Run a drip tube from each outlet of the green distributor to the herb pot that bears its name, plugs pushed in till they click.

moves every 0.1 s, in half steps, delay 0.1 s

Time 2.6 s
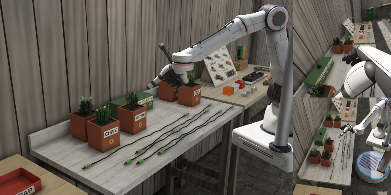C519 R516613628441567545561500580136t521487676i530646678m506646678r482647673l460645647e629532590

B514528500
B506512500
hold
hold
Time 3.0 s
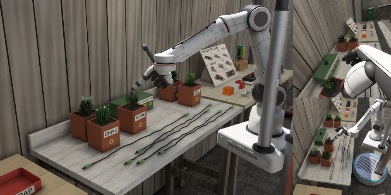C519 R501613627441567545561500579136t521487676i530646678m506646678r482647673l460645647e615532589

hold
hold
hold
hold
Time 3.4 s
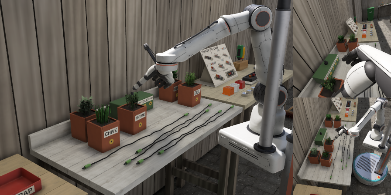C519 R502613626441567545561500580136t521487676i530646678m506646678r482647673l460645647e616532588

hold
R503500501
R503510501e497512499
R503524501e497528499
R501538502e497540499
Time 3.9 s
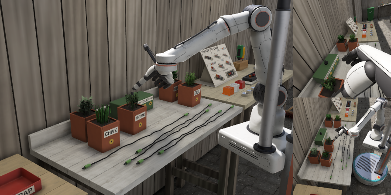C519 R502614626441567545561500580136t521487676i530646678m506646678r482647673l460645647e615533588

R501546502e495544499
R503550501e495544499
R503544501e497542499
R503540501e499542498
